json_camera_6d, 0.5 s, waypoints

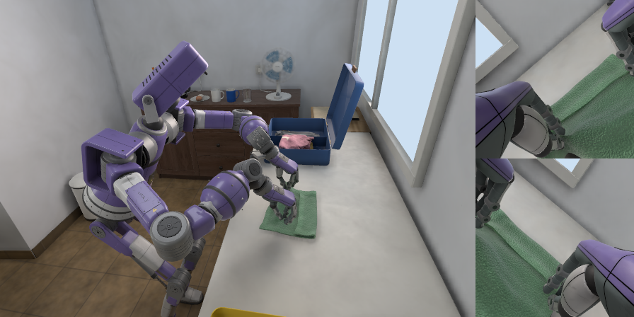R 154 195 924, 10 87 48, 99 -5 -11, 0, tips 12 40 122, 24 53 126, 2 54 126, -12 54 122. L 191 109 1058, 11 86 49, -94 -8 34, 0, tips 14 -38 125, 22 -52 126, 3 -51 125, -12 -47 122. Base. Camera 690, -7 -87 -49
{"right": {"position": [0.154, 0.195, 0.924], "rotation": [0.072, -0.492, 0.868, 0.992, -0.054, -0.113], "gripper": 0.000, "thumb": [0.012, 0.040, 0.122], "index": [0.024, 0.053, 0.126], "middle": [0.002, 0.054, 0.126], "ring": [-0.012, 0.054, 0.122]}, "left": {"position": [0.191, 0.109, 1.058], "rotation": [-0.335, 0.499, -0.799, -0.936, -0.079, 0.343], "gripper": 0.000, "thumb": [0.014, -0.038, 0.125], "index": [0.022, -0.052, 0.126], "middle": [0.003, -0.051, 0.125], "ring": [-0.012, -0.047, 0.122]}, "base": [0.000, 0.000, 0.000]}

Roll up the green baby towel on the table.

{"right": {"position": [0.139, 0.210, 0.948], "rotation": [0.037, -0.492, 0.870, 0.997, -0.043, -0.066], "gripper": 0.032, "thumb": [0.014, 0.023, 0.124], "index": [0.022, 0.070, 0.126], "middle": [0.003, 0.070, 0.126], "ring": [-0.013, 0.070, 0.122]}, "left": {"position": [0.191, 0.109, 1.058], "rotation": [-0.335, 0.499, -0.799, -0.936, -0.079, 0.343], "gripper": 0.000, "thumb": [0.020, -0.076, 0.104], "index": [0.018, -0.028, 0.114], "middle": [0.005, -0.041, 0.120], "ring": [-0.012, -0.047, 0.122]}, "base": [0.000, 0.000, 0.000]}
